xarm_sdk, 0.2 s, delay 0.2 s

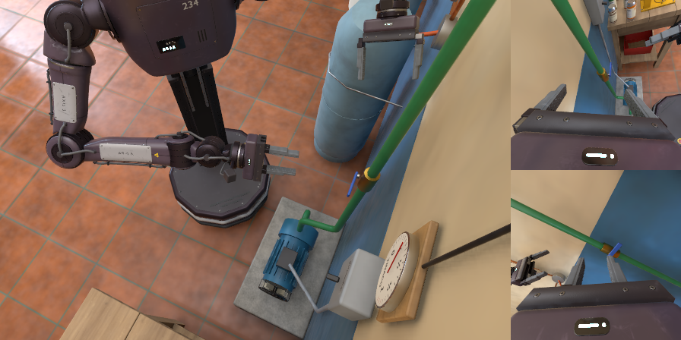R 467 157 1090, 48 88 -5, 45 -29 -84, 42. L 394 416 1229, 71 -25 -66, -61 -69 -39, 110. Camera 813 -40 1878, -41 12 -90, 34 94 -3
right.set_servo_cartesian([467.1, 157.2, 1090.3, -93.4, -32.5, -26.8])
right.set_gripper_position(322)
left.set_servo_cartesian([394.5, 416.1, 1228.6, -149.2, -39.9, -62.5])
left.set_gripper_position(850)

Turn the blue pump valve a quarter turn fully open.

right.set_servo_cartesian([492.4, 204.2, 1047.1, -90.1, -16.9, -36.6])
left.set_servo_cartesian([394.5, 416.0, 1228.5, -149.1, -39.9, -62.6])
